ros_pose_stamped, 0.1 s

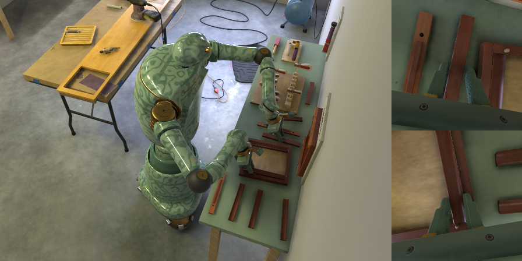R 483 -166 41, 40 2 -92, 9 -100 2, 23. L 582 80 25, 46 -1 -89, -3 -100 0, 31. Camera 534 -1089 1361, -21 61 -76, 94 33 0
right_pose: {position: {x: 0.4826, y: -0.1662, z: 0.0411}, orientation: {x: -0.977, y: -0.048, z: -0.206, w: 0.001}}
right_gripper: {position: 0.0226}
left_pose: {position: {x: 0.5819, y: 0.0796, z: 0.0249}, orientation: {x: 0.971, y: -0.013, z: 0.237, w: 0.003}}
left_gripper: {position: 0.0306}

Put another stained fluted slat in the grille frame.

right_pose: {position: {x: 0.4821, y: -0.1659, z: 0.0380}, orientation: {x: -0.975, y: -0.047, z: -0.216, w: 0.001}}
right_gripper: {position: 0.0126}
left_pose: {position: {x: 0.5828, y: 0.0786, z: 0.0172}, orientation: {x: 0.972, y: -0.014, z: 0.236, w: 0.002}}
